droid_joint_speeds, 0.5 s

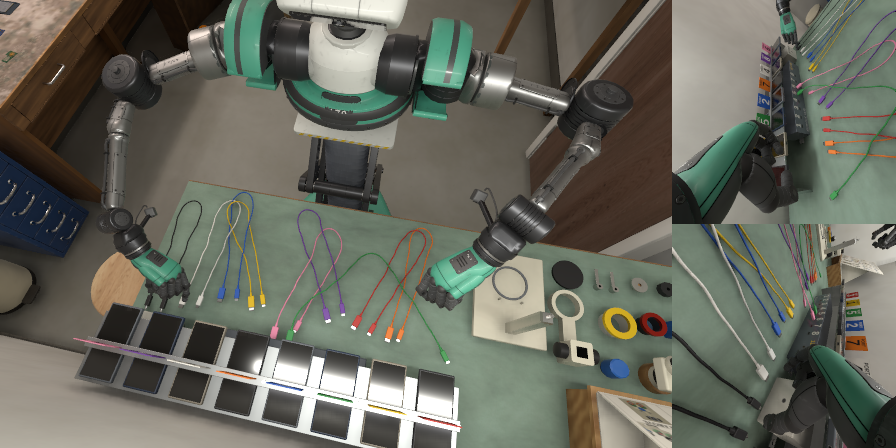R joints 62 71 -72 86 115 -41 -107, 561 -349 57, 57 -10 -82, 3 99 -10, 49, tips 15 3 125, 15 90 126, 6 44 74, -10 40 66, -21 39 60. L joints 88 85 -76 119 97 -54 -40, 479 285 232, 34 16 -93, -42 91 0, 14, tips 17 -26 106, 17 -67 108, 7 -44 74, -10 -40 66, -22 -39 60. Torso joints 264. Base. Camera 671 110 909, -41 -9 -91, -20 98 0

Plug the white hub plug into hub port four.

[-0.14, -0.05, 0.01, -0.08, 0.07, 0.09, -0.15, 0.50, 0.000, 0.000, 0.000, 0.000, 0.000, 0.000, 0.000, 0.000, 0.000, 0.000, 0.000, 0.000, 0.000, 0.000, 0.000, 0.00, 0.00, 0.00, 0.00, 0.00, 0.00, 0.00, 0.85, 0.000, 0.000, 0.000, 0.000, 0.000, 0.000, 0.000, 0.000, 0.000, 0.000, 0.000, 0.000, 0.000, 0.000, 0.000, 0.000, 0.000, 0.000, 0.000]
